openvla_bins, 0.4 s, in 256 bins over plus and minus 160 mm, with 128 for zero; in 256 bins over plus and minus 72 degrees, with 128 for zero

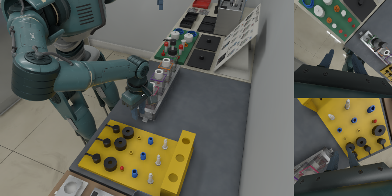R -32 57 816, 0 73 68, -66 51 -55, 28. L 68 -487 1148, 1 73 68, 9 68 -73, 56. Base. Camera 740, 0 -73 -68

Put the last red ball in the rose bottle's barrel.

101 203 100 128 122 122 64 128 128 128 128 128 128 129 128 128 128
